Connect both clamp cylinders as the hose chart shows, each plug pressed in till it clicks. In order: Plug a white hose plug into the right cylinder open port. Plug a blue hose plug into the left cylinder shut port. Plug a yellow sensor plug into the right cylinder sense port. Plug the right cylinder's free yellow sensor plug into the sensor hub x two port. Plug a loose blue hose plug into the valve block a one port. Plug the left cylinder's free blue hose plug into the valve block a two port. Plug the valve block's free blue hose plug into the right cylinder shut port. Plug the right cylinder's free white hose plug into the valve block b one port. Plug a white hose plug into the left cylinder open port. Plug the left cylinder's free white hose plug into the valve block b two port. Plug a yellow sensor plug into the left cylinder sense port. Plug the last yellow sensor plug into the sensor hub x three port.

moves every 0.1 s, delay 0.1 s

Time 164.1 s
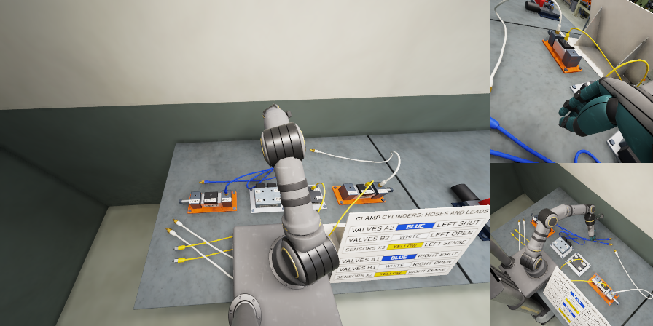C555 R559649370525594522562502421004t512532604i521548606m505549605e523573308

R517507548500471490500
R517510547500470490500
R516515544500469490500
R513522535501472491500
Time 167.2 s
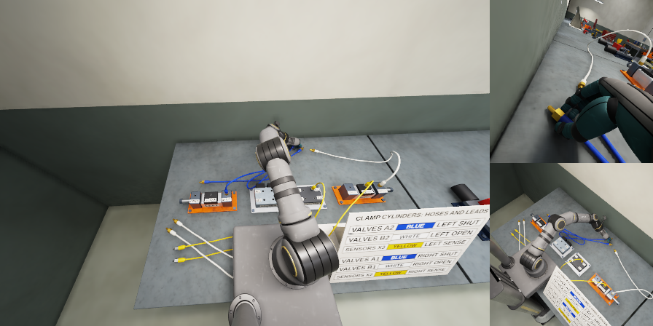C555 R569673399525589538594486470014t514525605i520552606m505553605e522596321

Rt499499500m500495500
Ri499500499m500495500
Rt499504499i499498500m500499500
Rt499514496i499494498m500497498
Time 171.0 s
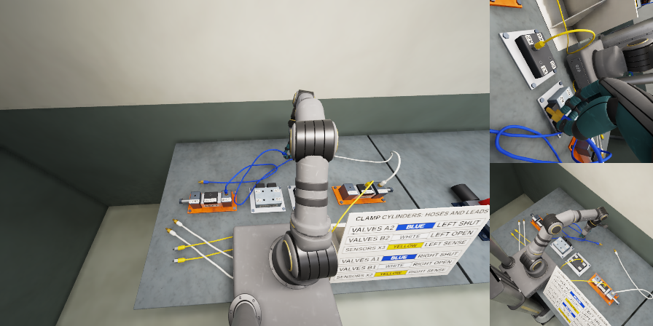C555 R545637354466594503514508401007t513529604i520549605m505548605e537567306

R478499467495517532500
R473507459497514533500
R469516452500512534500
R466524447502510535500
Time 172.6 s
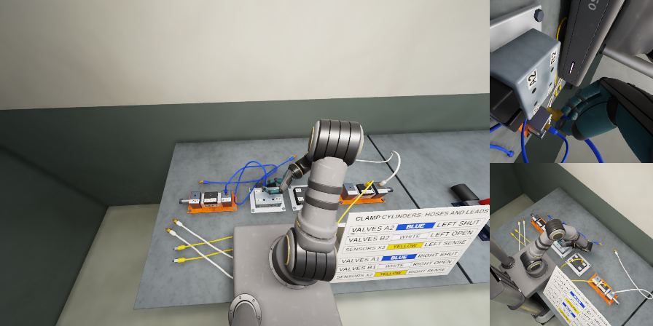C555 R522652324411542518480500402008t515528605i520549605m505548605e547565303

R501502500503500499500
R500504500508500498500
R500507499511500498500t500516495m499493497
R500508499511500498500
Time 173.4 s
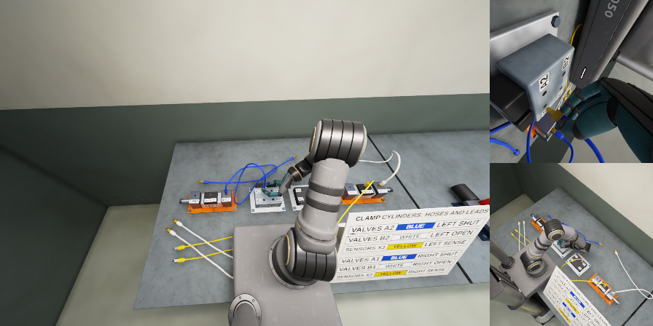C555 R522655324412541524480514403008t514528605i520549605m505548605e546563302

R501507500
R501507501
R501507501
R500508501t501517493m500492496
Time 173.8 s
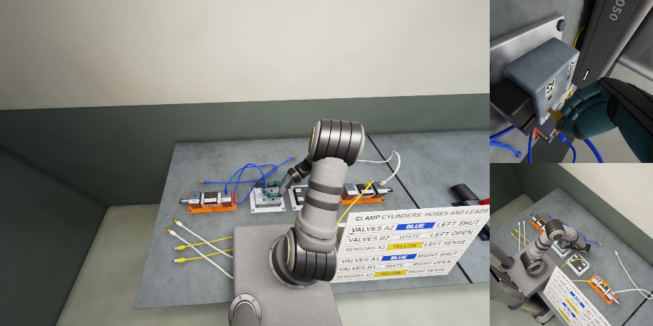C555 R523657324412541524480514403007t514528605i520549605m504548605e547565303

R499507501t502519492i498490496
Rt503521491i498489495m500490495
Rt503522491
hold
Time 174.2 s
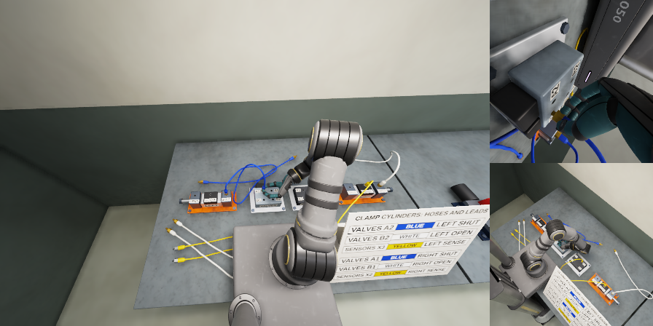C554 R521656328412541524481514403007t513528604i519548605m505548605e546563309

hold
Rt502516494i499493497m500493496
R500501501t501505499i500498499m500498499
R500500500t500499500i500501500m500501500
R501499500500500501500t500499500i500501500m500501500
R501496500499500506500t500499500i500502500m500502500
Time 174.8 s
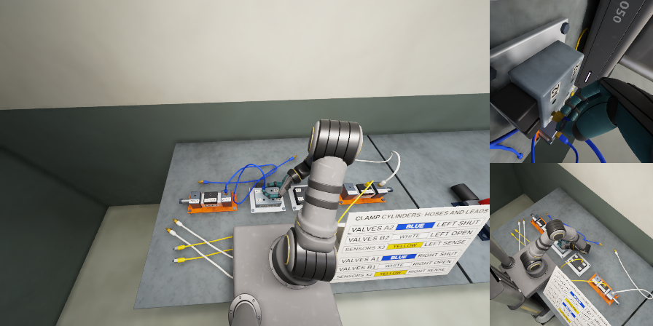C555 R523659324412541524480514403009t513527605i520549604m505548605e547566304

R501493500497499511500t500498500i500502500m500502500
R500491500496499515500t500496500i500504500m500504500
R499490500496499517500t500496499i500503500
R498492500496499519500t500498499m500503500
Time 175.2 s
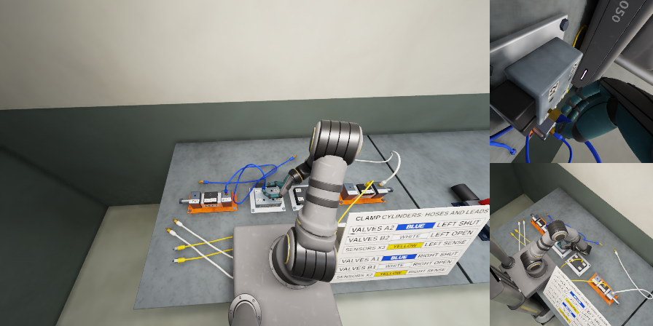C555 R523657324409534522480510403014t513524605i520551605m505551605e549568306

R498494500496499518500t500500499m500502500
R498496500497499514500t500501500i500501500m500502500
R499498500i500501501
Ri500501501
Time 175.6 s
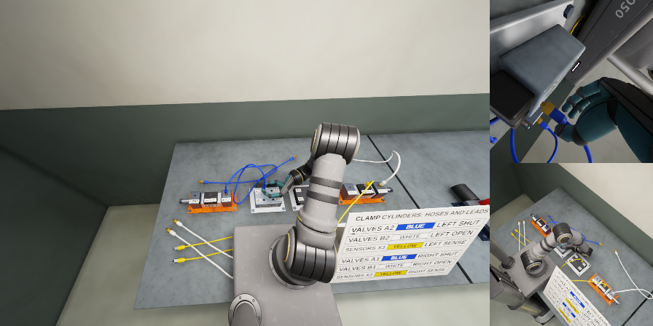C555 R522654323403516520480501402019t513523604i520554605m505554605e552573310

hold
hold
Rt500502500i500497500m500498500
Rt500504500i500494500m500496500
hold
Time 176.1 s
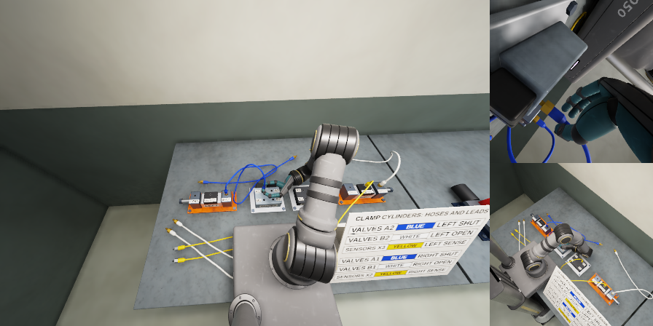C555 R522654323403514520480501402019t513523604i520555606m505555605e553574310

Rt500499500i500494499m501496500
Ri500494500m501496500
Ri500496500m500496500
Ri500501500m500495500
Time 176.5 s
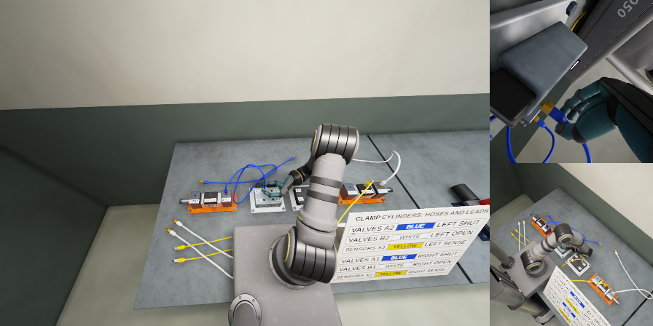C555 R522654323403514520480501402012t513524604i520548606m506550605e553574310

Rm500495500
Rm500495500
Rt500507499i499495499m500498499
Rt502522493i497487496m499492495
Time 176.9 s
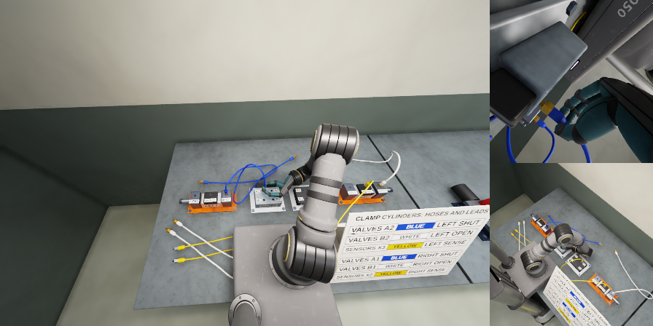C555 R522654323403514520480501402010t513523604i520548606m506545605e553574310

Rt504534484i496481492m498487491
Rt505536480i495479489m498484489
Rm498485490
Rt506535480i495478489m498484490
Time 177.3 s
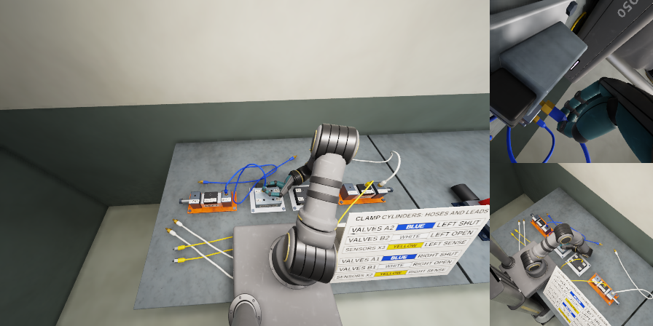C555 R522654323403514520480501402004t512528604i519546606m506542604e553574310

hold
Rt506536480m498483489
Ri494477489
hold
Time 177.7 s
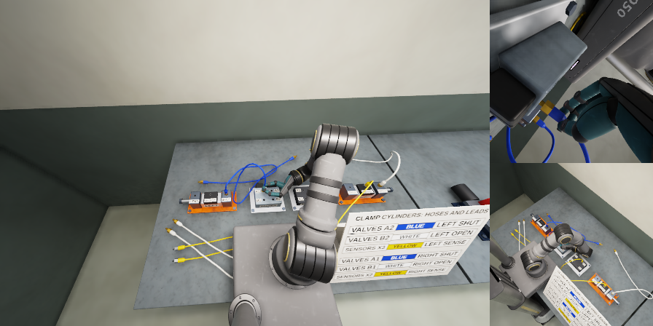C555 R522654323403514520480500402003t512528604i520546606m505542604e553574310

hold
R500501501
R499502501t506537479i493476488m498482489
R499503501
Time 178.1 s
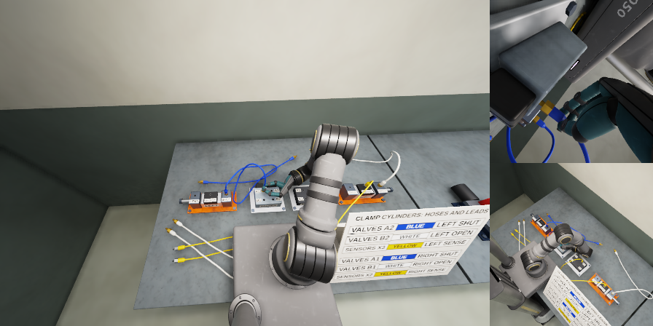C555 R522654323403514520480500402003t512528604i520546606m505542604e553574311

R499505501
R500506501
R500506501
R500506501
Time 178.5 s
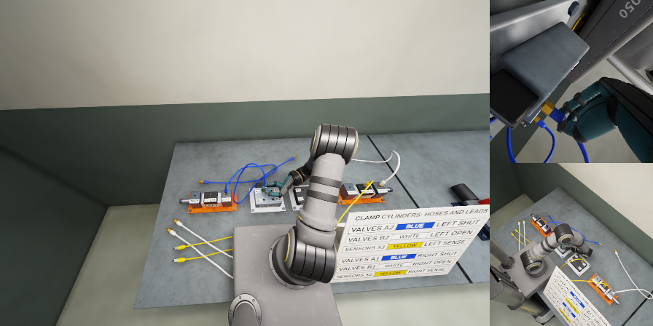C555 R521654323403513520480500402003t512528604i521545606m505542605e553575311

hold
hold
R500505502
hold
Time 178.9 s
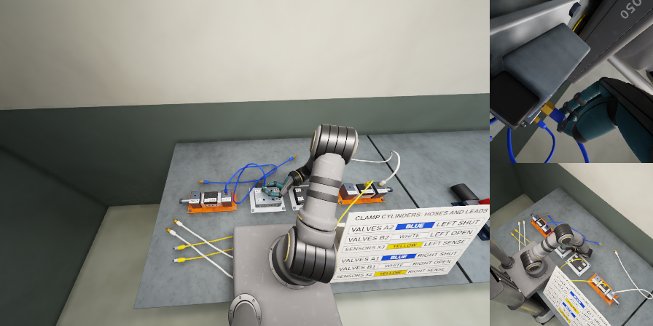C555 R521655323403513520480500402003t512528604i521545606m505541605e553575312

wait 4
R500502501
R500501501
R500500501
R500499501
R500498501
hold
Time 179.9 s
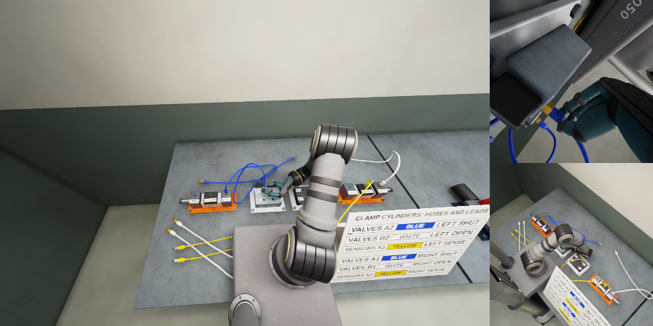C555 R521655323403514520480500402003t512528604i521545606m505541605e553575311

hold
R500499501500500500500
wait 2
Rt505535482i493480490m498485490
R501500500t503520492i498494497m500497496
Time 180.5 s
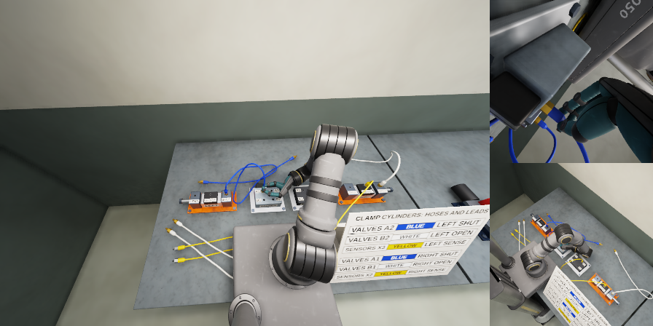C555 R521655323403514520480500402003t512528604i521545606m505542605e553575311

Rt501500500i499506499m500511500
Rt500493501i499512499m500516501
R502500499t500491501i498513499m499516501
R503500499t500491500i499510499m500509500
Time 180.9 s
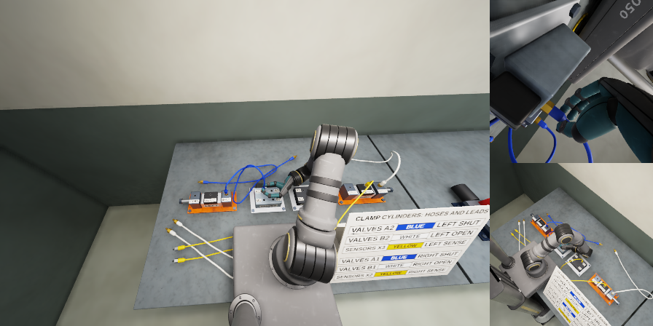C555 R522655323403514520480500402015t513525604i521553606m506553605e553575311

R506499499t500496500i499503500m500502500
R511497498t500499500
R518492496t500501500
R523486495i500499500
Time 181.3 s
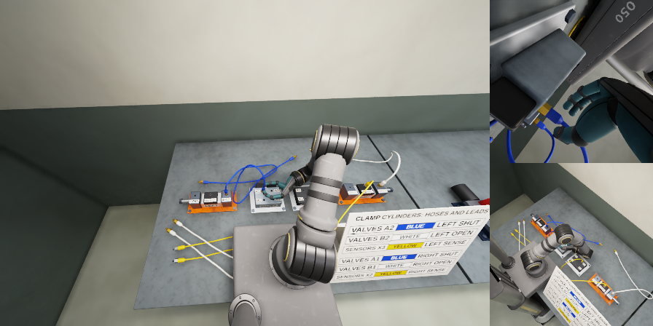C555 R524654323403514520480500402027t512519604i520559605m505558605e554575311

R524478495
R521472496
R515472497
R509476499
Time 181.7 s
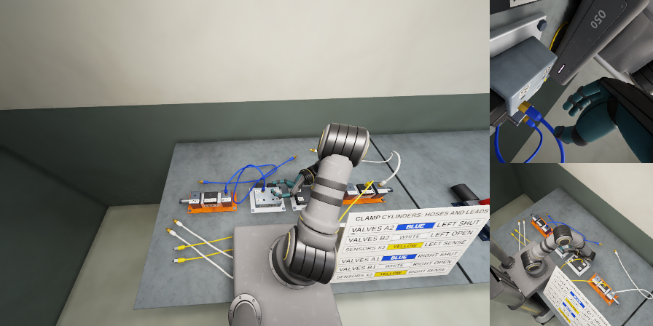C555 R531647321403514520480500402025t513520604i520558605m505558605e555571307

R504485499
hold
hold
hold
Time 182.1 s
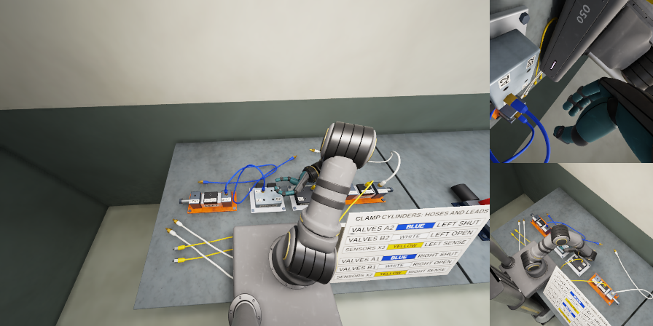C555 R533643321403514520480500402025t513520604i520558605m505558605e555568304

hold
R500498504502495495500t500501500
R500495509505489490500
R500492514508480483500
R499491517511474478500
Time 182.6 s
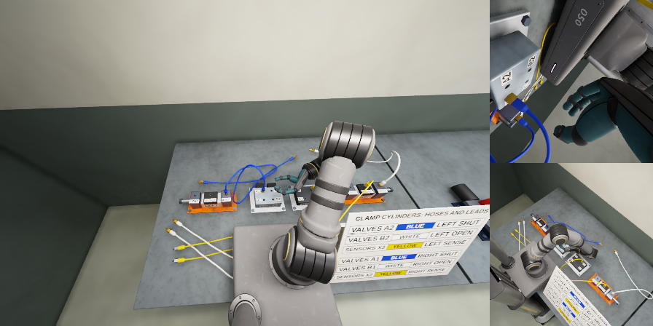C554 R531640326403520513487504401025t513521604i520558605m505558605e552565308

R498490519513471475500
R497489521513470473500
R497488521514469473500
R497488521514469473500
